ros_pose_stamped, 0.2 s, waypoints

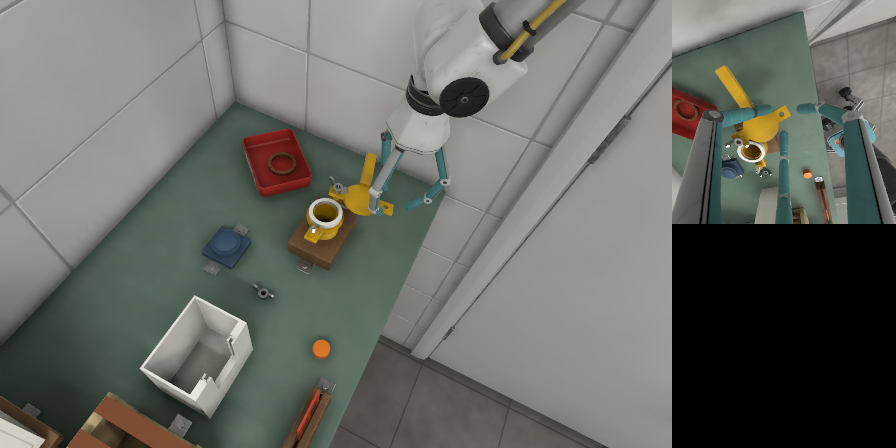R 126 -647 94, 4 3 -100, -39 92 1, 45, tips 0 -28 200, 25 15 199, -26 15 200. Base. Camera 220 -203 674, -1 -55 -83, -99 -9 8
pose: {position: {x: 0.1257, y: -0.6469, z: 0.0944}, orientation: {x: -0.201, y: 0.979, z: 0.010, w: 0.024}}
gripper: {position: 0.0448}
thumb: {thumb_x: 0.0000, thumb_y: -0.0277, thumb_z: 0.1999}
index: {index_x: 0.0249, index_y: 0.0147, index_z: 0.1993}
middle: {middle_x: -0.0258, middle_y: 0.0149, middle_z: 0.1996}
base: {forward: 0.0000, left: 0.0000, turn_left: 0.000}

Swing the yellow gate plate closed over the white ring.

pose: {position: {x: 0.1245, y: -0.6475, z: 0.0836}, orientation: {x: -0.205, y: 0.975, z: 0.026, w: 0.077}}
gripper: {position: 0.0428}
thumb: {thumb_x: 0.0000, thumb_y: -0.0266, thumb_z: 0.2000}
index: {index_x: 0.0249, index_y: 0.0140, index_z: 0.1993}
middle: {middle_x: -0.0241, middle_y: 0.0138, middle_z: 0.1996}
base: {forward: 0.0000, left: -0.0001, turn_left: 0.000}
